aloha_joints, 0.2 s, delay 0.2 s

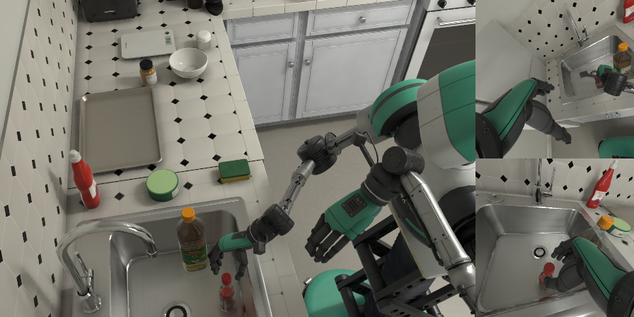R joints 44 17 -52 98 7 -83 91, 555 5 28, 21 36 -91, 87 -49 1, 45, tips 15 17 125, 21 76 126, 4 78 125, -12 77 122, -28 79 110. L joints 133 49 -84 129 -84 105 -86, 342 121 337, 0 0 -100, -96 -29 1, 96, tips 15 12 123, 21 -106 124, 4 -106 125, -13 -107 122, -28 -104 102. Torso joints 308. Camera 628 577 1170, -12 -64 -76, -98 19 -1
[2.327, 0.859, -1.473, 2.258, -1.466, 1.826, -1.502, 1.00, 0.015, 0.012, 0.123, 0.021, -0.106, 0.124, 0.004, -0.106, 0.125, -0.013, -0.107, 0.122, -0.028, -0.104, 0.102, 0.762, 0.288, -0.916, 1.719, 0.117, -1.456, 1.587, 0.47, 0.015, 0.017, 0.125, 0.021, 0.076, 0.126, 0.004, 0.078, 0.125, -0.012, 0.077, 0.122, -0.028, 0.079, 0.110, 0.308]

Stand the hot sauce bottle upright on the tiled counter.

[2.327, 0.859, -1.473, 2.258, -1.465, 1.826, -1.501, 1.00, 0.015, 0.012, 0.123, 0.021, -0.106, 0.124, 0.004, -0.106, 0.125, -0.013, -0.107, 0.122, -0.028, -0.104, 0.102, 0.748, 0.268, -0.933, 1.671, 0.087, -1.413, 1.602, 0.46, 0.015, 0.018, 0.125, 0.021, 0.076, 0.126, 0.004, 0.076, 0.125, -0.012, 0.077, 0.122, -0.028, 0.079, 0.110, 0.308]
